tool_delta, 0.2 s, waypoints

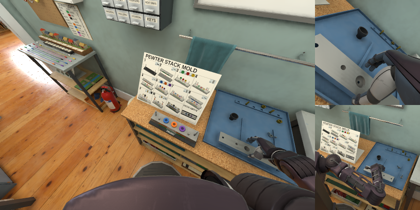R 439 529 118, -4 100 3, 47 0 88, 62, tips 12 2 104, 20 77 106, 6 76 105, -8 34 55, -18 33 51. Base. Camera 581, 0 82 57, 100 0 0

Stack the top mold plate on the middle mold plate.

R500500508500499500500t500500500i500500500m500500500r500500499l500500500 B500501500
